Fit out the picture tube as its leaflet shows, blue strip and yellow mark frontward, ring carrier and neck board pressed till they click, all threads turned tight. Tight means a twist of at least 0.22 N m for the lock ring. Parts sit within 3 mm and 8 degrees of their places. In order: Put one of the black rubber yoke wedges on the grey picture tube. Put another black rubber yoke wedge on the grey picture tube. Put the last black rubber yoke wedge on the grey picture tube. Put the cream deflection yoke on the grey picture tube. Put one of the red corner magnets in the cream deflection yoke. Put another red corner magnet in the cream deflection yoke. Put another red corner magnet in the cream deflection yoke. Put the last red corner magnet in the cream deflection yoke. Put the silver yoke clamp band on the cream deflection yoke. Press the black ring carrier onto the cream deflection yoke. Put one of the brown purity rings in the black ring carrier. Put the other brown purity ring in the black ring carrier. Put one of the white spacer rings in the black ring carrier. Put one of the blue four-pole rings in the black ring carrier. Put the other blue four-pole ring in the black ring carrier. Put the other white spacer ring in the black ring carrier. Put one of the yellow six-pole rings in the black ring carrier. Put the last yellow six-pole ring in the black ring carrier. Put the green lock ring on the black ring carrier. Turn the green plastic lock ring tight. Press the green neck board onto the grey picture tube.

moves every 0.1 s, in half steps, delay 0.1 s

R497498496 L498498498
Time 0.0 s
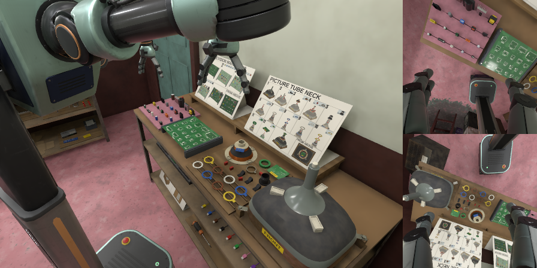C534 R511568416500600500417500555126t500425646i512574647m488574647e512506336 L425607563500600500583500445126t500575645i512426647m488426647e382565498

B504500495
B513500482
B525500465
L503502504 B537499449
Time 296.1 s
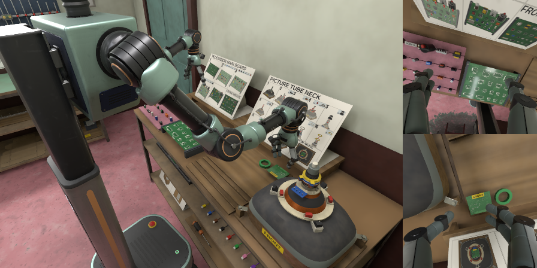C534 R575661437499600500462499592057t500462645i512537646m488537646e509603391 L484624575500600500569500428126t500575645i512426647m488426647e427582521

R466538578500422498500
R465544587500414498500
R466548582500416498500
R474544563502432500500
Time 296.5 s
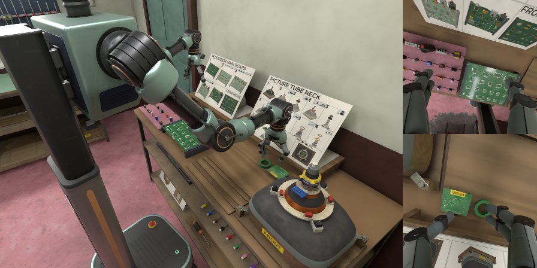C534 R567671456500600500414500552057t500462645i512537646m488537646e504604408 L484624575500600500569500428126t500575645i512426647m488426647e427582521

R484534537502452500500
R492520515500474498500
hold
hold
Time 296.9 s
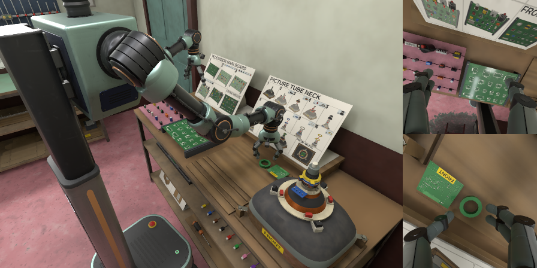C534 R565676461500600500405500531057t500462645i512537646m488537646e503602413 L484624575500600500569500427126t500575645i512426647m488426647e427582521

hold
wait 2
R499498496
hold
hold
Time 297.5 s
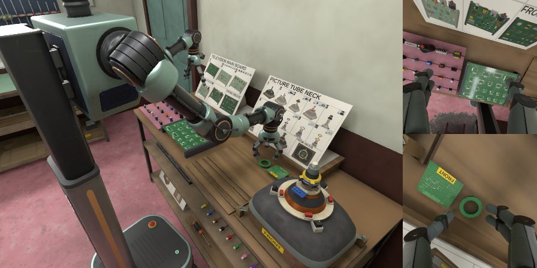C534 R566676461500600500405500531057t500462645i512537646m488537646e503603413 L484624575500600500569500428126t500575645i512426647m488426647e427582521

hold
R496518501
R495540505
R497542505
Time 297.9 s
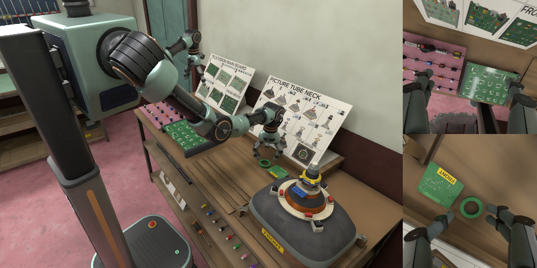C534 R566678461500600500405500531057t500462645i512537646m488537646e503602413 L484624575500600500569500428126t500575645i512426647m488426647e427582521

R498530502
R498516498
hold
R498496498502500500500
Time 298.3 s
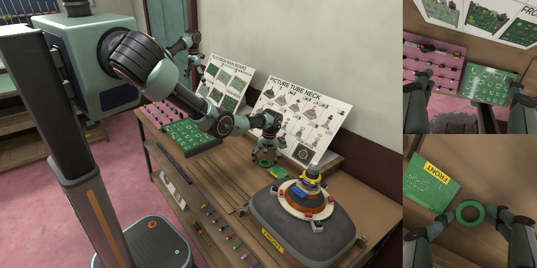C534 R565685462500600500405500531057t500462645i512537646m488537646e505600416 L484624575500600500569500428126t500575645i512426647m488426647e427582521

Rt500504500i500496500m500496500
Rt500505500i500495500m500495500
Rt500505500
Rt500505500i500495500m500495500
